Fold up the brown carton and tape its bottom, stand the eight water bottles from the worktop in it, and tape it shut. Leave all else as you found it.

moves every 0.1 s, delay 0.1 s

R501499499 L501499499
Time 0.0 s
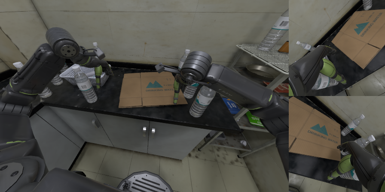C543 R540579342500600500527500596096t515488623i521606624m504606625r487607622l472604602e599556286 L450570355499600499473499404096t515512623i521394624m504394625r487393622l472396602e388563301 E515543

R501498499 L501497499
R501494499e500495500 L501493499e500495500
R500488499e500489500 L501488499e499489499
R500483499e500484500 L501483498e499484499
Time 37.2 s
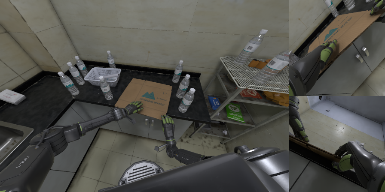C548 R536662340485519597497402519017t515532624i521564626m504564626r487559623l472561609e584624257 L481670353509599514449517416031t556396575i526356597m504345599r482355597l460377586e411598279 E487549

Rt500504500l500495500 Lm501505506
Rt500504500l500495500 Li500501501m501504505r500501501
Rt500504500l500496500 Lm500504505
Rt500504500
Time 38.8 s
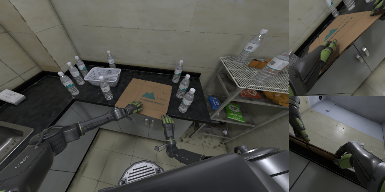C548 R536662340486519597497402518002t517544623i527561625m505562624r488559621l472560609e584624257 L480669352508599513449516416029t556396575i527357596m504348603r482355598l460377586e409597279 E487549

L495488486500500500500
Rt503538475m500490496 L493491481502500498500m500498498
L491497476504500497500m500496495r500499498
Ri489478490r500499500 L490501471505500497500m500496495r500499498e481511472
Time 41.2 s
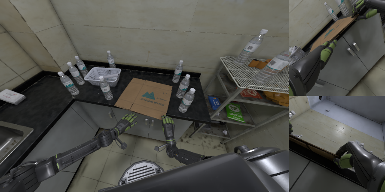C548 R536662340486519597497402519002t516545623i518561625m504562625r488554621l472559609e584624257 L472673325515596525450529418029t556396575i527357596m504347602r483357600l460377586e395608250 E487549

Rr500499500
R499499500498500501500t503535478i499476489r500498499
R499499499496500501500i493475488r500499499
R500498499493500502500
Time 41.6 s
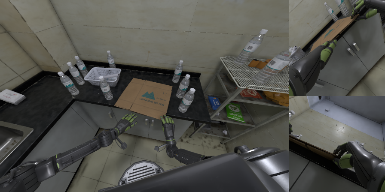C548 R536662340485520597498402520002t518544623i527560625m505562624r488553620l472559609e585624257 L472673325515596525450529418029t556396575i527357596m504347602r483357600l460377586e395608250 E487549

R501496500491500502500
R501496500490500503500t502530483i500480492m500490497r500499500
R501496500490500504500t504534479i501478491m500489496
R500496500489500504500t504536477i500477490
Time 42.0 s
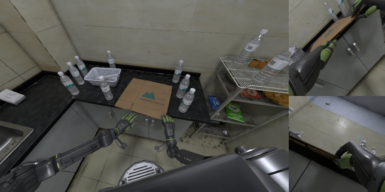C548 R536661340485532594502405532003t515544623i520561625m504562625r487553620l472559609e590621254 L472673325515596525450529418029t556396575i527357596m504347602r483357600l460377586e395608250 E487549

R500496500489500503500m501488495r501500500
R500496500489499504500
R500496500489499504500
R500497500490500503500r500497499 L501500502
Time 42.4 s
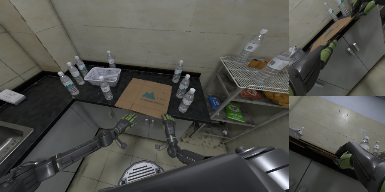C548 R536660340482544588507411546003t515543623i520560625m505563624r488554620l472559609e595619252 L472673325515596525450529418029t556396575i527357596m504347602r483357600l460377586e395608250 E487549

R500498500492500502500 L501500504
R500499500495499502500 L502499507
Ri500479491r500503501 L503498509
R500500500497499500500 L504499510
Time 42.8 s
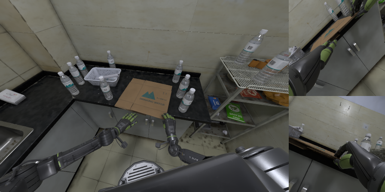C548 R536659340481549585510415552004t514543623i520560625m506564625r488551619l472559609e596618251 L472673328515596525450529418029t556396575i527357596m504347602r483357600l460377586e397608253 E487549

L503500510501501500500
Rr500501501 L503499509
L503499508500500500500m500499499
L503500507
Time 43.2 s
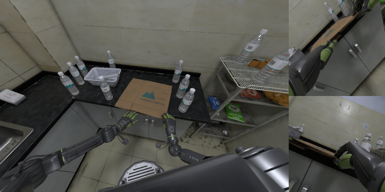C548 R536659340481549585509415552004t514543623i520561625m506564625r488552619l472559609e596618251 L474674332515596525450530419029t556396575i527357596m505349604r483357600l460377586e399608256 E487549

L502502505
L501503503
L501504501r500498497
R499500498 L500504500m499499499
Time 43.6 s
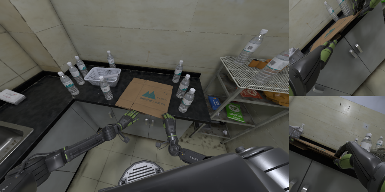C548 R536660341482550585510415552004t514543623i520561625m506564625r488552619l472559609e596618251 L474675334516595526450530419029t556396575i527357596m505347602r483356599l460377586e400609256 E487549

L500503500m499499499
Lr499499497
Lr499499497
Lr499499497
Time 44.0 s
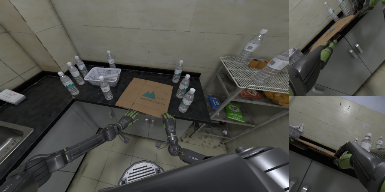C548 R536660341482550585510415552004t514543623i520561625m506564625r488552619l472559609e596618251 L474675334516595527450531419030t556396575i527357596m505346601r482356598l460377586e400610256 E487549

Lm498500501r499499496
Rt504529485i500484494m499489497
R499499498499499500500t501510496i500494498m500496499r500501500 Lm499501501r500501498
R499498499500499499500t500499500i500501500m500501500l500501500 Lm500503503
R499496500503499497500t500497500i500503500m501503500r500503500l500504500 Lm500504505r500500501
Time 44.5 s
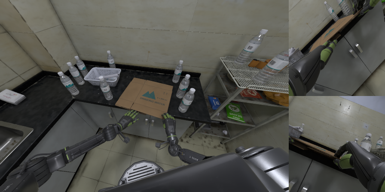C548 R536660340482549585509415551006t514542623i520561625m505564625r488552619l472559609e596618251 L474676334516595526450530419031t556396575i527357596m503345600r482356596l460377586e400610256 E487549

R499495500506499496500t500496500i500505500m501506500r500506500l500506500 L500501499m500502501r500495496
R499494501507499496500t500484500i500511500m500511500r499516502l499512500 Lm500505505r500496496
R498494502508499495500t501482500i501508500m499506500r499518502l500509500 Lm500501501r501499500
R498495501508500495500t501488500i501502500m498499500r500515502l501506500 Lm501505505
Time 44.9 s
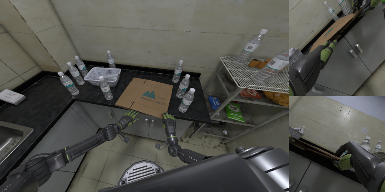C548 R536658341483543589503410544026t514530624i520570625m506573625r487562620l471569609e595619253 L474675334516595526450531419030t556396575i527357596m503346602r482353594l460377586e400610256 E487549

R499496501508500495500t500496500 Lm501501500r501501502
R499492501507500496500t500501500r500501501 Lm501505504r501502503
R498489501506500497500r500499501 Lm501501499r500502502
R497485501504499498500t500502500 Lm502505504r500501501
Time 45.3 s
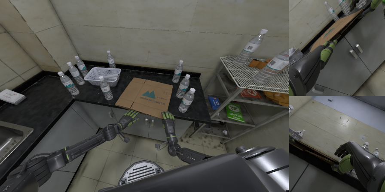C548 R535655341486534593497406534033t515522624i521570625m504570625r487572621l473572609e594619254 L474675334516595526450531419030t556396575i527357596m503346602r483355598l460377586e400610256 E487549

R496480501r500499500 Lm502503501r500500499
R495477502501500500500t501504500 Lm502502500r500501501
R493477502t502506500 Lm502503502
R490478503t503508500 Li500499500
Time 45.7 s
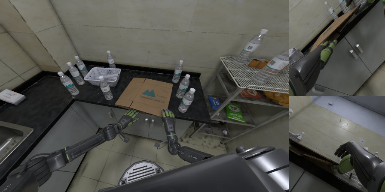C548 R533647342486531594496405531036t512518625i521570625m504570625r487571622l473572609e596618254 L474675334516595527450531419031t556396575i527356596m504344597r482353595l460377586e400610256 E487549

R488478503 Li500499500m502504506r500503504
R486478504t505511499 Li500501502m502505507r500504505
R485479505t506512499i500500501 Lm502506509r500505506
R483480505t507513498 Lm502508510
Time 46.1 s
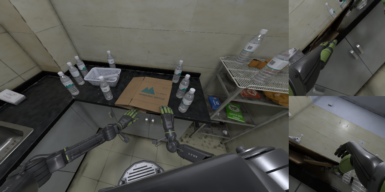C548 R529639344486531594495405531037t511518625i521570625m504570625r487571622l473572609e595618255 L474674335516595528451532419033t556396575i527356596m504342594r482352593l460377586e400610256 E487549

R482482505t508514498 Lm503510512r501506508
R483485505 Lr501507508
R486489504t509512498 Lm504510512r501506507
R495497501t509512498 Li500499499m504510511
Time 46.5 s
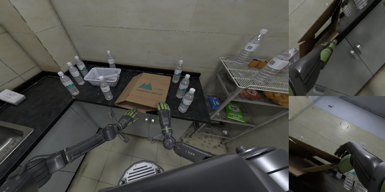C548 R523633346486531594495405531032t512523625i521570626m504570625r487571622l473572609e593620255 L474674335516595528451533419031t556396575i527357597m503344597r482353596l460377586e400610255 E487549

R504504498 Lm504509511r501506506
R513512495t507510498 Li500499498m504507509
R518518493 Lm504508509r501506506
R518522492 Li500501500m503508508r501505505
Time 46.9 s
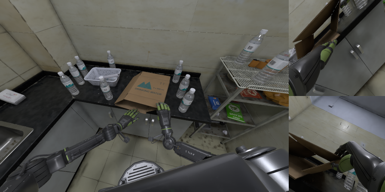C548 R526636345486531594495405531029t519526624i521570626m504570625r487571622l473572609e595618254 L474675334516595528451532419031t556396575i527356596m504346601r482356598l460377586e400610255 E487549

R517524492t500507498 Li500501501r501505505
R512522491t499505498 Lm502507507
R506518488t498503499 Lm502506506
R499511482t497501500 Lr501503503
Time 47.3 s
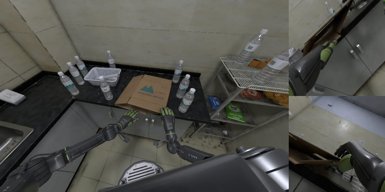C548 R532646341486531594496405530025t519530623i521570626m504570625r487571622l473572609e596618253 L474675334516595527451531419029t556396575i527357597m505348603r483358600l460377586e400610256 E487549

R493505479499499500500t497500500 Lm501505505
R487503481498496500500t498498501 Lr500502503
R482502486498492499500t498495501 Lm501504505r500502502
R478502493497488499500t499494501 Lm501504505r500500501
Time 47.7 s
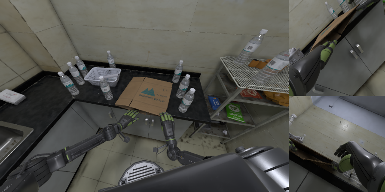C548 R529649334482532593494405532026t516529624i521570626m504570625r487571622l473572609e596618251 L474675334516595527450531419029t556396575i527357597m505348603r482357600l460377586e400610256 E487549

R476502499496486499500 Lm501504505r501500500
R481502501497488499500 Lm501504504
R487502501498492499500 Lm501504504r500501500
R494501500499496500500
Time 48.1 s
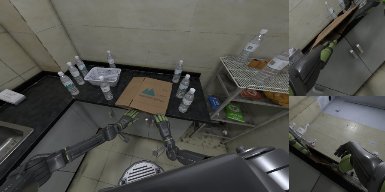C548 R519650333466537587487407534031t515524624i521570626m504570625r487571622l473572609e597617255 L474675334516595527450531419029t556396575i527357597m505347603r483357600l460377586e401610256 E487549

Lm501504504r500499498
R500499499500499500500 Lm500504504r500499498
Lr500499497
R499499500 Lr500499497
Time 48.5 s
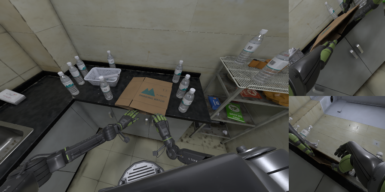C548 R518651333464538585486407535031t515524624i521570626m504570625r487571622l473572609e597617256 L474675334516595527450531419029t556396575i527357597m505347603r483357600l460377586e400610256 E487549

R498500503 Lm501504503r500499497
R496501507 Lr500499496
R493502513500499500500
R491503518500498499500 Lm500503504r500500496
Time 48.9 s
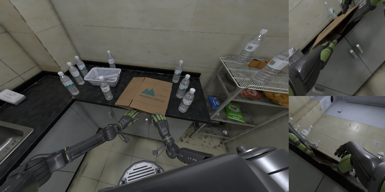C548 R517651335464537585486407535031t515524624i521570626m504570625r487571622l473572609e595618258 L474675334516595526450531419030t556396575i527357597m505347601r482355598l460377586e400610256 E487549

R490504520500498499500 Lm500502503r500500499
R491503520500498500500 Lm500503504r500498500
R493501520 Lm501505506r500498500
R495500519 Lr500501502
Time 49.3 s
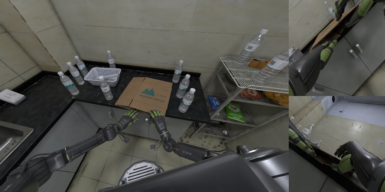C548 R513653344462537584485407534031t515524624i521570626m504570625r487571622l473572609e591620264 L474676334516595526450530419030t556396575i527357597m504346600r482354595l460377586e401610256 E487549

R496500518t499500500e491503508
R497499518e492502507 Lm501506507
R498499513 Lr500500501
R498499509
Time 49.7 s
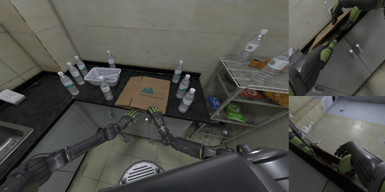C548 R512653352462538584484407534032t515523624i521570626m504570625r487571622l473572609e587621267 L474676334515595526450530419029t556396575i527357597m505349605r482355597l460377586e400610256 E487549

Rt499501500 Lm499498498
Lm499496495
hold
hold
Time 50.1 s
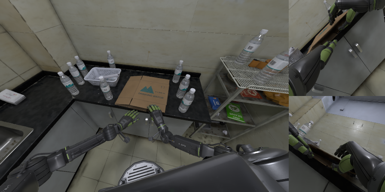C548 R511653353462538584485407534031t515524624i521570626m504570625r487571622l473572609e587621268 L474676333515596525450529419029t556396575i527357597m504348604r482355598l460377586e401609256 E487549

L500499499m500499499
Rt500505500i500493499m500496500r500495500l500495500
hold
Rt500505500i500494500m500496500r500495500l500495500
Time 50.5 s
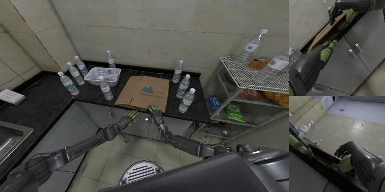C548 R511653353462538584485407534023t515527624i521565625m504567625r487567622l472569609e587621268 L474676333515596525450529419030t556396575i527357597m504347602r482355598l460377586e401609256 E487549

Rt500504500i500496500m500496500r500495500l500495500
Rt500504500i500496500m500496500r500495500l500495500
Rt500504500i500495500m500496500r500495500l500495500
Rt500504500i500495500m500496500r500495500l500495500
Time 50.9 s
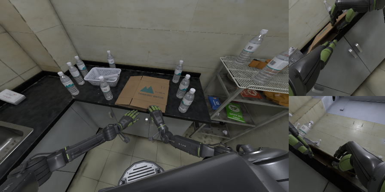C548 R511653353462538584485407534014t515532624i521560625m504562625r487561622l472563609e587621268 L474676333515596525450529419030t556396575i527357597m504347602r482355598l460377586e401609256 E487549

Rt500504500i500495500m500496500r500494500l500494500
Rt500504500i500494500m500496500r500494500l500494500
Rt500504500i500499500m500496500r500494500l500494500
Rt500504500m500496500
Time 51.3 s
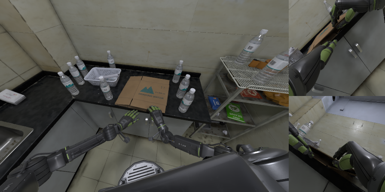C548 R511653353462538584485407534004t515537625i521555626m504557625r487554622l472555609e587621268 L474676333515596525450529419030t556396575i527357597m504347602r482355598l460377586e400609256 E487549

Rt500499500m500496500r500499500
Rm500495500
Rt500503499i500499499m500501500r500498499l500499500
Rt502521493i499490496m500498498r501496498
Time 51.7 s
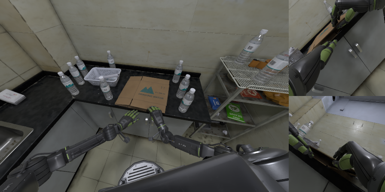C548 R511653353462538584484407534004t515536625i521556625m504554626r487553622l472553609e587621268 L474676333515596525450529419030t556396575i527357597m504347602r482355598l460377586e400609256 E487549

Rt505536483i499482492m500493496r501495498
Rt507543474i499478489m501488493r501493497
Rt506541475
R500498500m501488494r501492496l501499500
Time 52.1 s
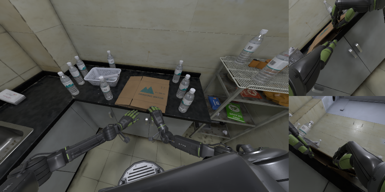C548 R511653353462537584484407534000t516540624i521553624m505554625r487552622l472552609e587621268 L474676333515596525450529419030t556396575i527357597m504347602r482355598l460377586e401609256 E487549

R499496500 L500498501
R499493500500499500500i499478489 L499498502
R498490500r502493497 L498497504
R497487500 L497496506500502500500
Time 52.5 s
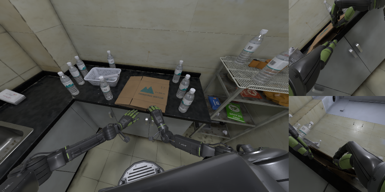C548 R511651353461537584484407534000t516540624i521553625m505553625r487551621l473551609e588620268 L474676335515596525450529419030t556396575i527357597m504347602r482355598l460377586e400609257 E487549

R497488500 L494496508499505500500
R498491500 L491496510499508501500
R499494499 L488496512498512502500
R499495499 L486496513498514502500
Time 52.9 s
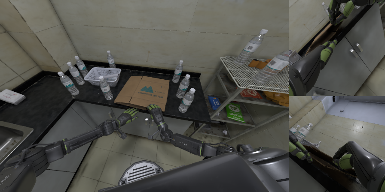C548 R510647353461537584484407534000t516540624i521553625m505553625r488551621l473551609e589620268 L471675339517596521440527425030t556396575i527357597m504347602r482355598l460377586e398599267 E487549

R499495500500499500500 L486498513498513501500
R498493500 L488501511498511501500
R496490500 L491504508499508501500
R493487501 L494507505499505501500
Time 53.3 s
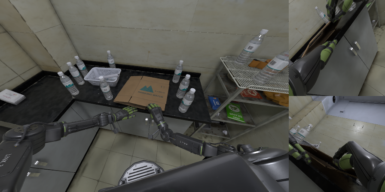C548 R509645354460537584484407533000t516540624i521552625m505553625r488550621l473551609e589619268 L466675344519597517428525435030t556396575i527357597m505345600r482355597l460377586e399585280 E487549

R490482503500499500500 L497507502r500499499
R486479504500498500500r500497499 L498506501499501501500m499503504
R483478506500498500500 Lm498504505r499501500
R481479506500498500500 Lr499502502
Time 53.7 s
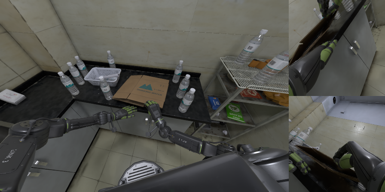C548 R503637356458538583483407533000t514545622i521551624m505551623r488547620l473551609e588620270 L465676346520597517426526438032t556396575i527357597m506343597r483352594l460377586e401585282 E487549

R480480507500498500500 Lm498505507
R478482507r501498499 Lm497506507r499504504
R476484507500498500500 Lm497508509r499504505
R474487508500498501500
